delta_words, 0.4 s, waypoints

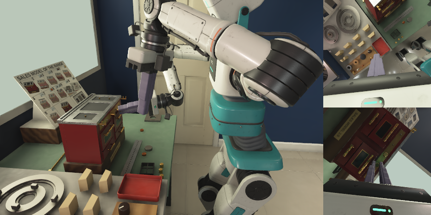R -185 374 881, -98 16 -16, -6 -86 -50, 14. L -53 228 541, -19 98 2, 59 10 80, 0. Base. Camera 592, 0 38 92, 100 1 0

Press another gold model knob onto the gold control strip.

R left 7 close 14 L right 0 B500500500
